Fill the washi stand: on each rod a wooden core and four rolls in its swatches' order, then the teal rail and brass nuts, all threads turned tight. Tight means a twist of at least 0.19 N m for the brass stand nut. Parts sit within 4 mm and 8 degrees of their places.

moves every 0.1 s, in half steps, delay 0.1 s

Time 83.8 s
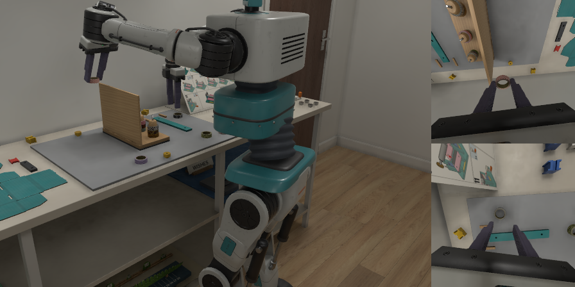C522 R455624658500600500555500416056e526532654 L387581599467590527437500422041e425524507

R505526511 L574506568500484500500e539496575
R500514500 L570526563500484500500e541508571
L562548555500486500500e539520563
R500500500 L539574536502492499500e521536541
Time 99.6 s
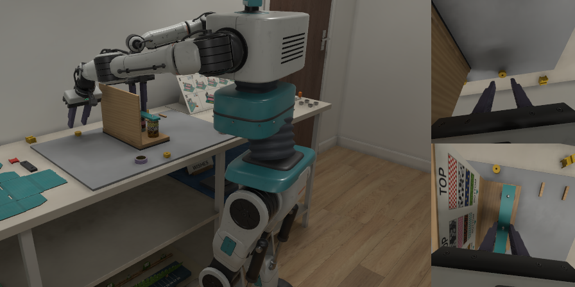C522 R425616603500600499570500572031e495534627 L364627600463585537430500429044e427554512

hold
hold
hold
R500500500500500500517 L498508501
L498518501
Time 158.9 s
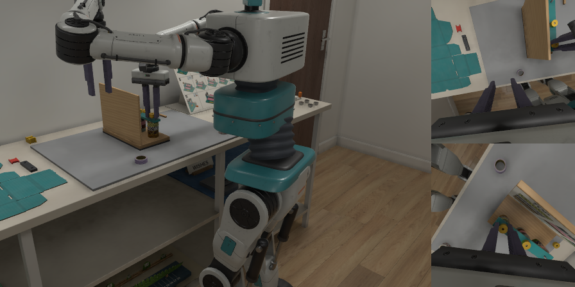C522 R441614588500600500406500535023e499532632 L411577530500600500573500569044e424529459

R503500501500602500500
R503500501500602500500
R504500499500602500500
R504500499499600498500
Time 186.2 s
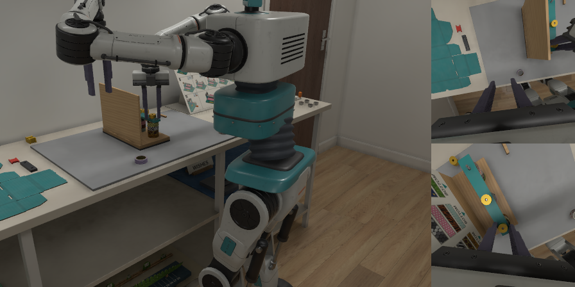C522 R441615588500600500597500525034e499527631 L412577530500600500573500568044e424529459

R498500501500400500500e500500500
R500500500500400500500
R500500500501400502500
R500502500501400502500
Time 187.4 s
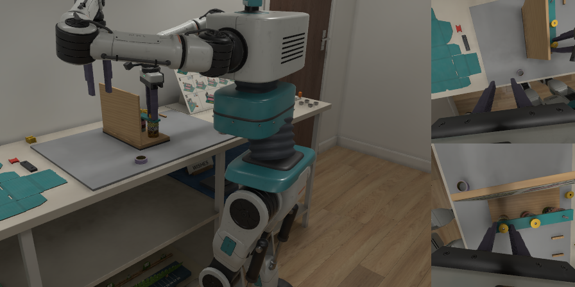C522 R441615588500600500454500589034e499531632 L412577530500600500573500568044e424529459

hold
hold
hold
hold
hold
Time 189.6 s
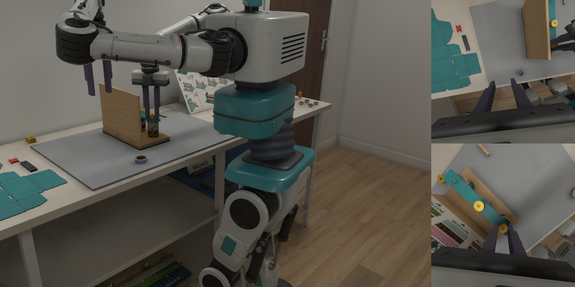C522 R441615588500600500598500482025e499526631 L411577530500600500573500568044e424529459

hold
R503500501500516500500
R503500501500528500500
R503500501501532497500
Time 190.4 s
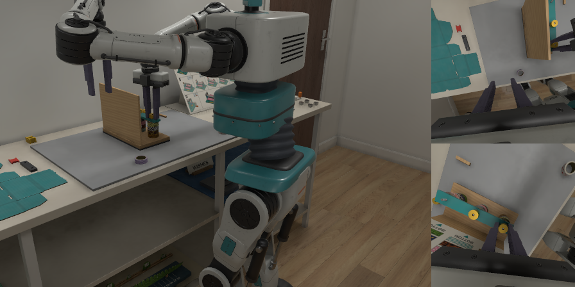C522 R441615588499600500589500455025e499525630 L411577530500600500573500568044e424529459

hold
R502500499500500500519
hold
hold
hold
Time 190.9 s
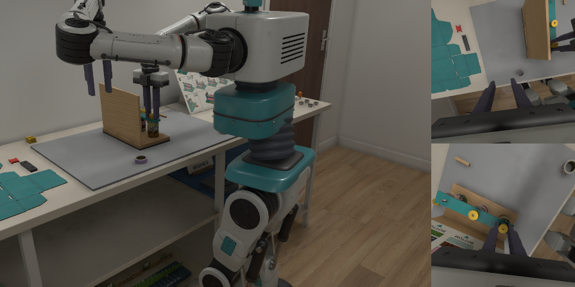C522 R441615588500600500589500455033e499525630 L411577530500600500573500568044e424529459

hold
hold
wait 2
R500500500500478500490
R500500500500452500500
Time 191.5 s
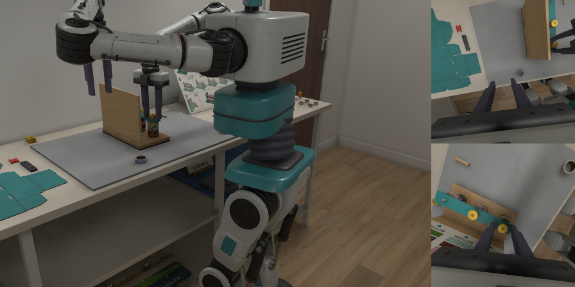C522 R441615588500600500589500455044e499525630 L412577530500600500573500568044e424529459

R500500500500426500500e501502502
R500500500500406500500
R500500500500396500500
R500500500500394500500
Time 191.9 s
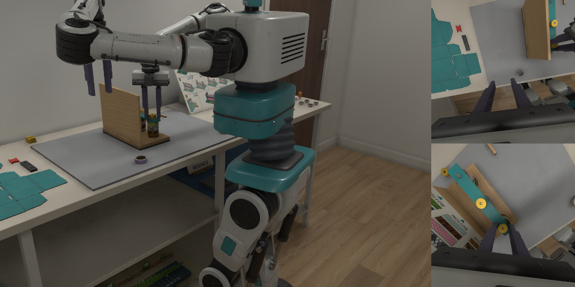C522 R441615588500600500600500507034e499526631 L412577530500600500573500568044e424529459

R498500501500396500500
R500500500500396500500
R500500500500396500500
R500500500501394502500
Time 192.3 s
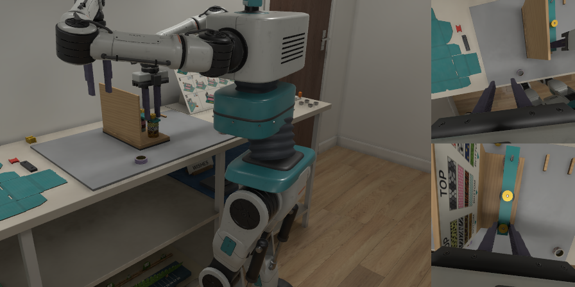C522 R441615588500600500564500577034e499529631 L412577530500600500573500568044e424529459

R500500500501394502500
R502500499500396500500
R500500500500396500500
R498500501500394500500
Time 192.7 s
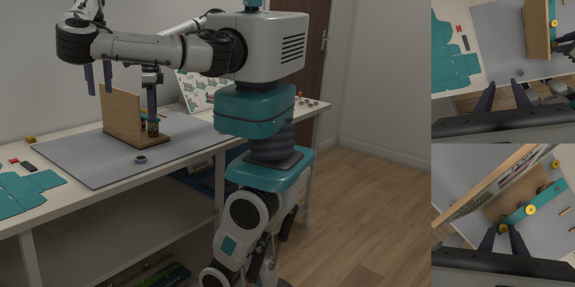C522 R441615588500600500489500599034e499531632 L412577530500600500573500568044e424529459

R500500500500394500500e500500500
R500500500500396500500
R500500500500396500500
R500502500500396500500
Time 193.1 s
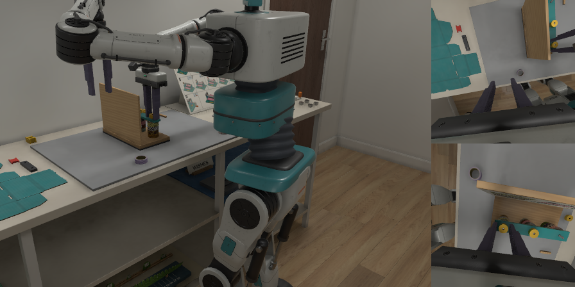C522 R441615588500600500420500561034e499532632 L412577530500600500573500568044e424529459

R500500500500396500500
R500500500500394500500
R500500500500394500500
R500500500500400500500
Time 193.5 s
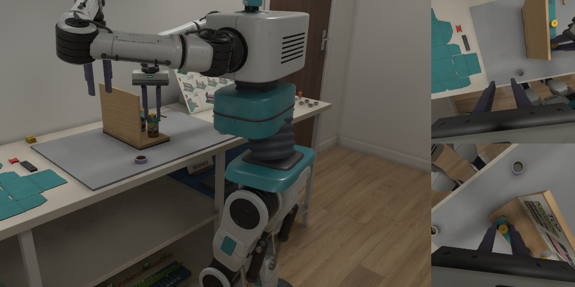C522 R441615588500600500401500484034e500534633 L412577530500600500573500568044e424529459

R500500500500418500500
R500500500501440502500
R500500500501468502500
hold
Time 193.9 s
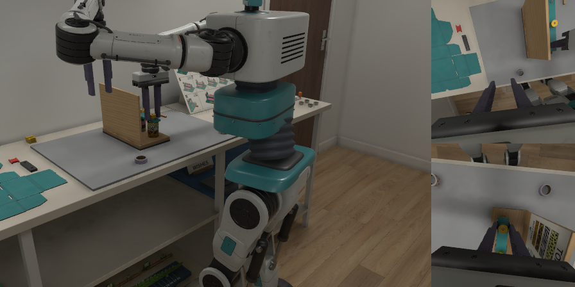C522 R441615588500600500429500429034e500535633 L412577530500600500573500568044e424529459

hold
R500500500500500500466
hold
hold
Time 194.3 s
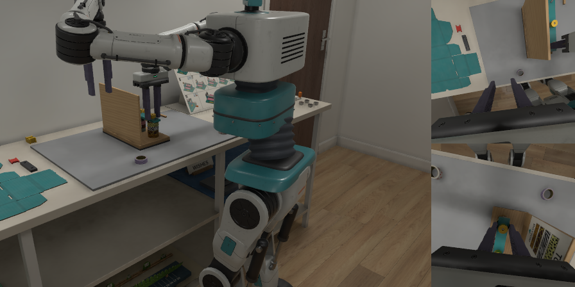C522 R441615588499600500433500426033e500535633 L412577530500600500573500568044e424529459

hold
R500500500500504500500
R500500500500522500500
R500500500499544498500
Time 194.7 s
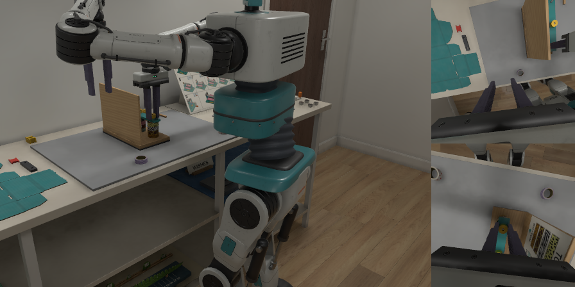C522 R441615588499600500430500429024e500535633 L412577530500600500573500568044e424529459

R500500500499570498500e498492497
R500500500500592500500
R501500502500600500500
R501500502500600500500
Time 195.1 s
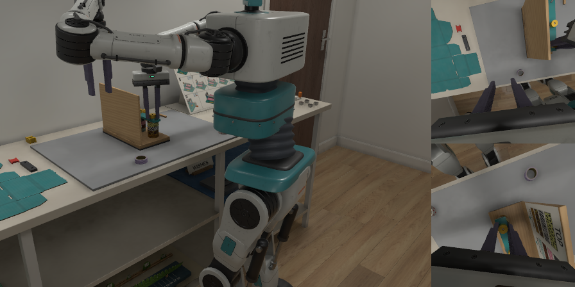C522 R441615588500600500403500477026e499534633 L412577530500600500573500568044e424529459

R501500502500600500500
R502500499500600500500
R502500499500600500500
R502500499500600500500e502488499
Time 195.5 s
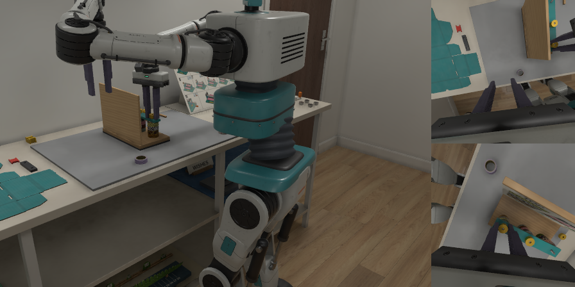C522 R441615588500600500414500551026e499533632 L411577530500600500573500568044e424529459

R502500499500600500500
R502500499500598500500
R502500499500600500500
R501500497498600501500
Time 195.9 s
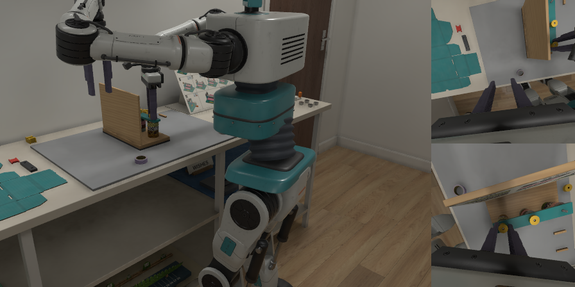C522 R441615588500600500472500596026e499531632 L412577530500600500573500568044e424529459

R499500498498600501500
R500500500500600500500
R500500500500600500500
R500500500500600500500e495486493
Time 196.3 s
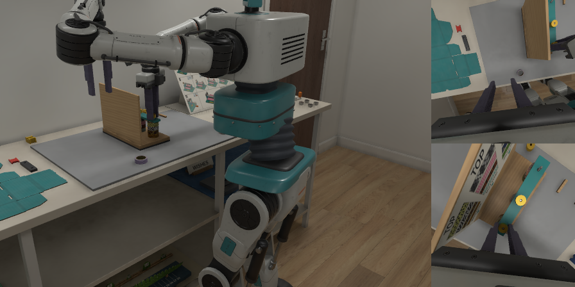C522 R441615588500600500546500589026e499530632 L412577530500600500573500568044e424529459

R500500500500600500500
R498500501500600500500
R500500500499600498500
R501500502500598500500
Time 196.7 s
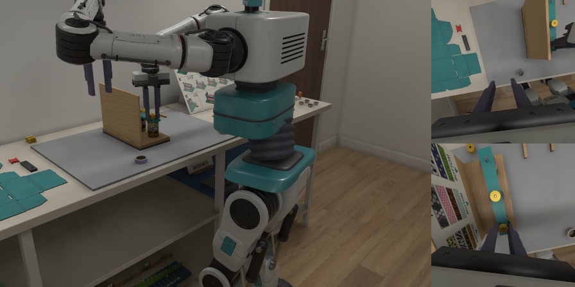C522 R441615588500600500595500532026e499527631 L412577530500600500573500568044e424529459

R501500502500580500500
R503500501500556500500
R503500501500530500500
hold
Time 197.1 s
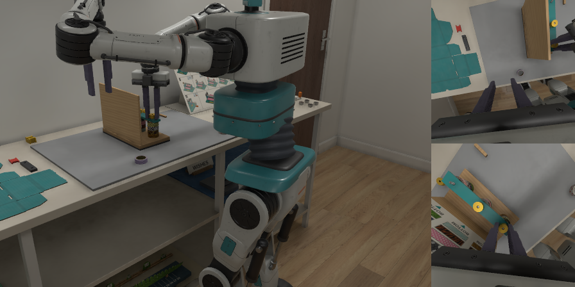C522 R441615588500600500598500480025e499526631 L411577530500600500573500568044e424529459

hold
R503498501499514498500
R503498501499528498500
R503500501500532500500
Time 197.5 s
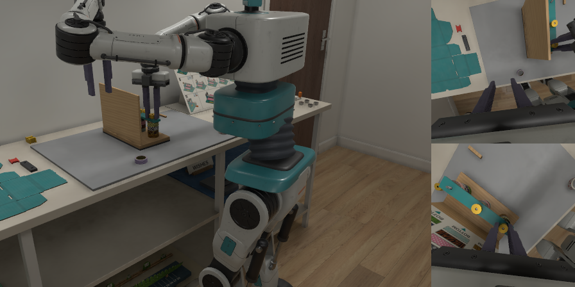C522 R441615588500600499596500472025e499526631 L411577530500600500573500568044e424529459

R502500499502530499500
R502500499502520499500
hold
hold
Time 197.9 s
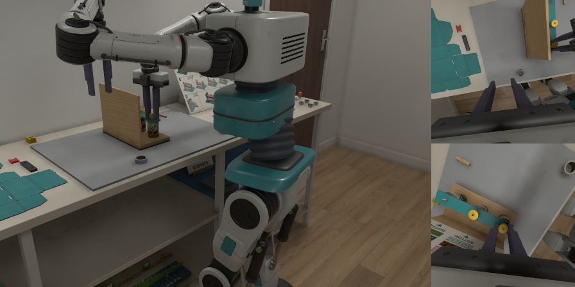C522 R441615588500600500589500455025e499525630 L411577530500600500573500568044e424529459

R503500501499500498519
hold
hold
R502500499500498500500
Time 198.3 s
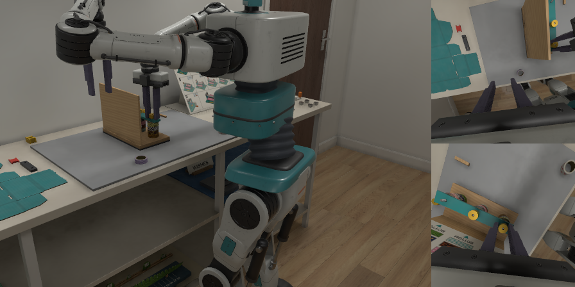C522 R441615588500600500589500455039e499525630 L412577530500600500573500568044e424529459

hold
hold
R500500500500458500490
R500500500500414500500
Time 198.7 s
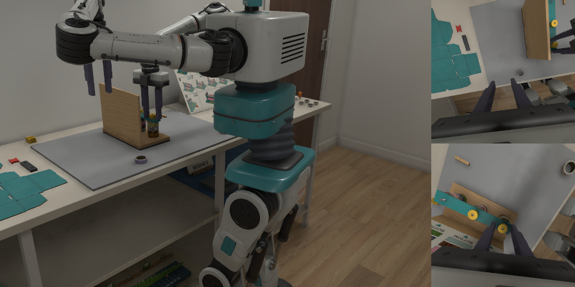C522 R441615588500600500591500460044e499525630 L412577530500600500573500568044e424529459

R500500500500398500500
R498498501500398500500
R498500501500400500500e502506503
R500500500500398500500
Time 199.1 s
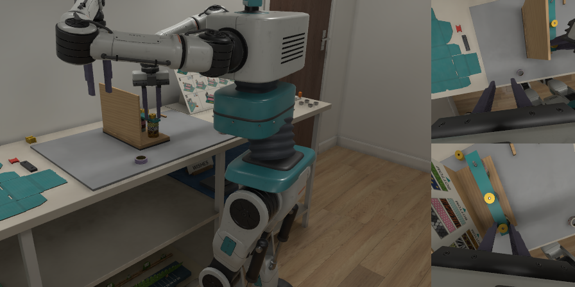C522 R441615588501600500594499534034e499528631 L412577530500600500573500568044e424529459

R500500500500398500500
R500500500498398501500
R500500500498398501500
R500500500501398502500
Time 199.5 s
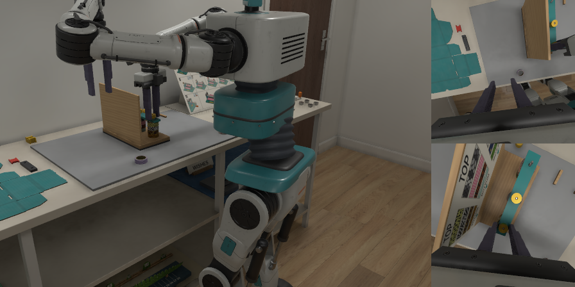C522 R441615588500600499542500591034e499530632 L412577530500600500573500568044e424529459

R500500500501398502500
R500500500500400500500
R500500500500400500500e500500500
R500500500500398500500
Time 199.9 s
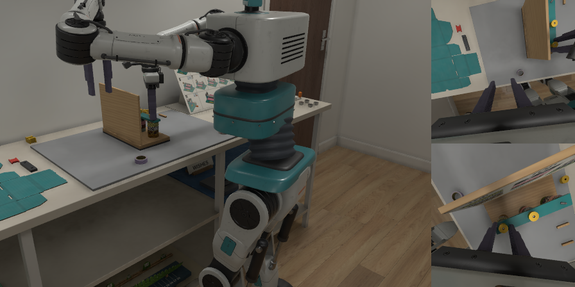C522 R441615588500600500466500594034e499532632 L412577530500600500573500568044e424529459

R500500500500398500500
R500502500500398500500
R500500500500398500500
R500500500500398500500
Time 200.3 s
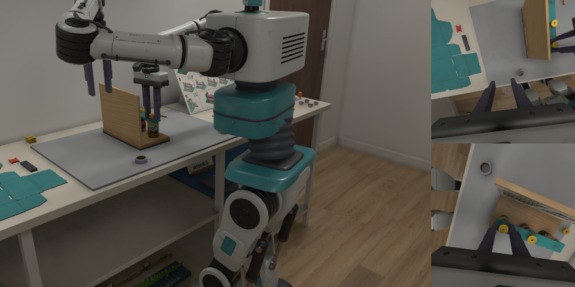C522 R441615588500600500410500543034e499532633 L412577530500600500573500568044e424529459

R500500500501398502500
R500500500500400500500
R500500500500400500500
R500500500500398500500
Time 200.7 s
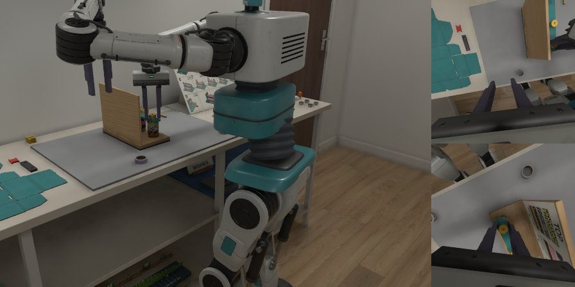C522 R441615588500600500406500467034e500534633 L412577530500600500573500568044e424529459

R501500502502398499500
R500500500500398500500
R499500498500398500500e499500498
R500500500501398502500
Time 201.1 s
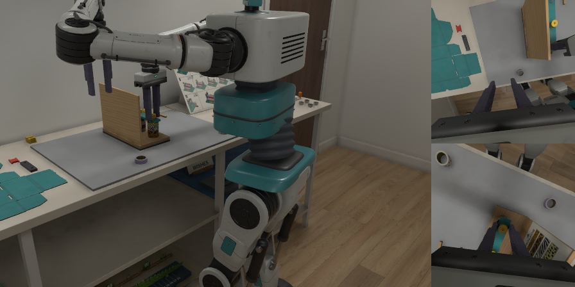C522 R441615588500600500457500410034e500535633 L412577530500600500573500568044e424529459

R500500500501398502500
R500500500500406500500
R500500500500442500500
hold
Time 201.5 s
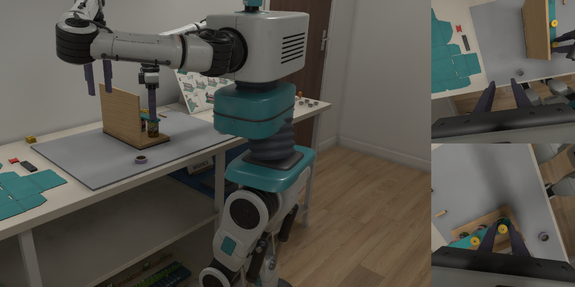C522 R441615588500600500526500404034e500536633 L412577530500600500573500568044e424529459

hold
R500500500500500500466
hold
hold
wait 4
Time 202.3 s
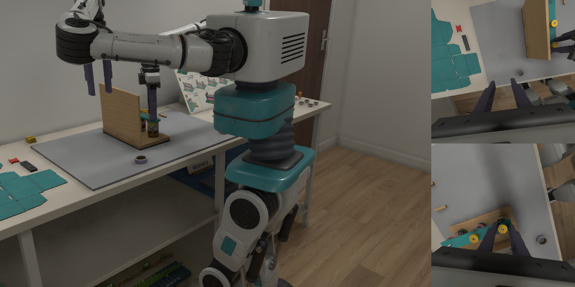C522 R441615588500600500530500405034e500536634 L412577530500600500573500568044e424529459

hold
R501500497500504500500
R501500497500522500500
R502500499500546500500
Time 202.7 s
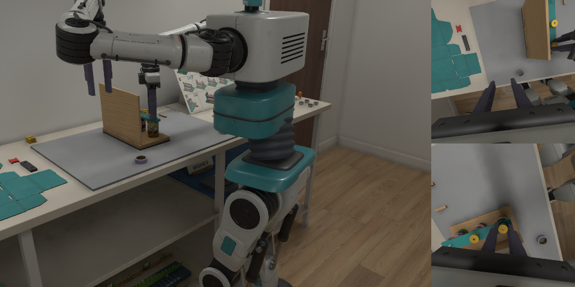C522 R441615588499600500526500404025e500536634 L412577530500600500573500568044e424529459

R502500499499574498500
R499500498499596498500e497490495
R499500498500602500500
R500500500500606500500
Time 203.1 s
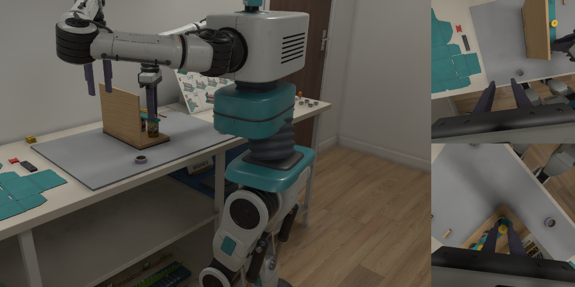C522 R441615588500600500468500405026e500534633 L412577530500600500573500568044e424529459

R500500500498606501500
R500500500500606500500
R500500500500606500500
R499500503500606500500
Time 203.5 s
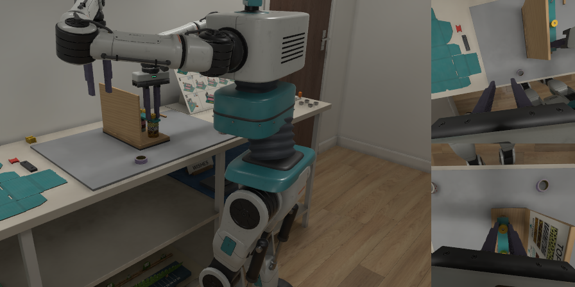C522 R441615588500600500414500449025e499534633 L412577530500600500573500568044e424529459

R501500502498606501500
R502500499498606501500
R503500501500606500500e498490497
R503500501500606500500
